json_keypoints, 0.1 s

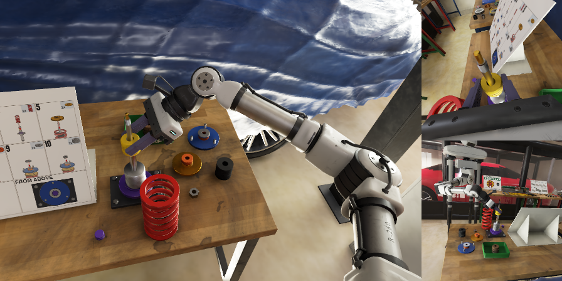R 796 124 935, 5 79 -61, 100 -5 1, 41. Camera 320 185 1446, 60 -34 -73, -40 -91 10
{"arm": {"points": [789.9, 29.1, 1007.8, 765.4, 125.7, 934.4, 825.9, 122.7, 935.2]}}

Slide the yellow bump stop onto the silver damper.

{"arm": {"points": [790.2, 28.4, 977.9, 773.4, 124.6, 904.6, 818.8, 122.2, 905.1]}}
